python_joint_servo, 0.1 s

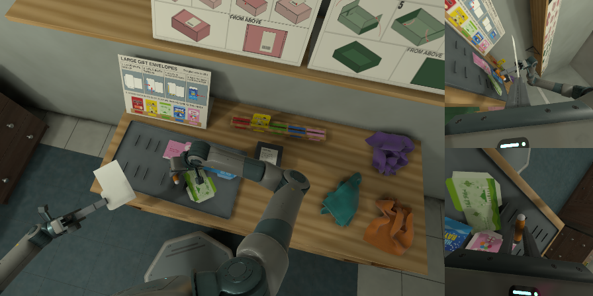R joints 35 41 -55 118 -117 74 -118, 492 -105 103, 7 46 -88, 2 89 47, 22. L joints 6 58 -46 106 -12 46 123, 428 161 195, 22 -97 11, -34 3 94, 0. Torso joints 821. Base. Camera 179 -219 1131, 34 -10 -93, -26 -96 1
right.servo_j([0.618, 0.722, -0.963, 2.052, -2.045, 1.299, -2.067])
right.gripper.move(0.022)
left.servo_j([0.110, 1.007, -0.797, 1.849, -0.213, 0.798, 2.154])
left.gripper.move(0.000)
torso.move(0.821)
base.move(0.000, 0.000, 0.000)

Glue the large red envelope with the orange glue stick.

right.servo_j([0.562, 0.765, -0.837, 2.025, -1.865, 1.292, -1.742])
right.gripper.move(0.000)
left.servo_j([0.129, 0.977, -0.822, 1.874, -0.235, 0.744, 2.164])
